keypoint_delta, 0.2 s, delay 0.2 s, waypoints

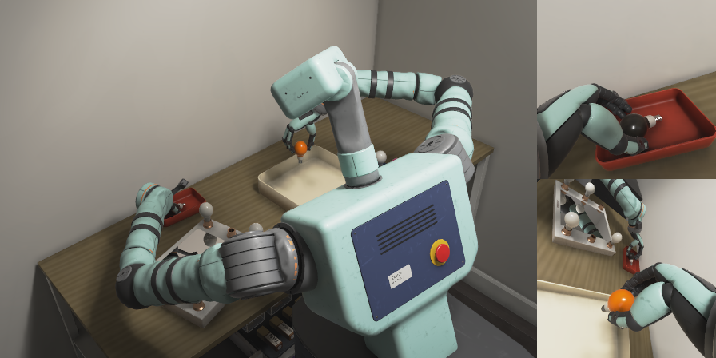R 54 814 1254, 0 100 0, -99 0 -16, 28, tips 13 19 104, 18 60 105, 3 59 105. L -310 971 1209, 37 84 40, 74 0 -67, 43, tips 13 -11 105, 18 -67 105, 3 -66 105. Base. Camera 995, -2 59 81, 100 4 0

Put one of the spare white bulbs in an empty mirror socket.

R506500505487499497516500501t501512497i500491498m500498499 L500494499508500494493500508t499507499i500495500m500492500 B500500500
